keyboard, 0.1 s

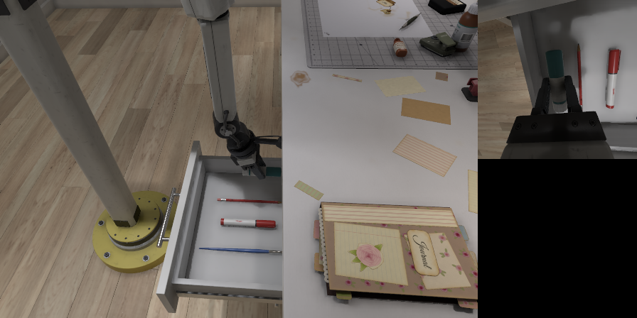R 27 639 533, 39 92 5, -9 9 -99, 23. Camera 721, -3 74 67, 100 4 0

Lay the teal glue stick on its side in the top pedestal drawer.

> d2 f15 s1 x23
